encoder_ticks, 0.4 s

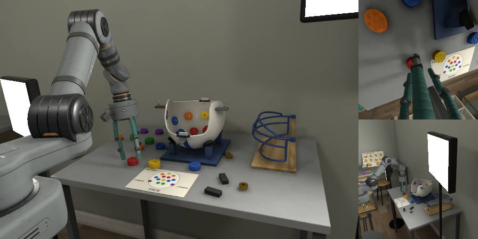R joints 14 -31 42 95 -25 60 -22, 570 39 43, -9 -15 -98, 50 -86 9, 61. Torso joints 671. Base. Camera -196 -488 437, 88 38 -29, 38 -92 -7
2204,1692,2523,3129,1766,2729,1793,61,671,0,0,2048

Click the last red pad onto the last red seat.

2209,1687,2546,3140,1774,2687,1813,61,671,0,0,2048
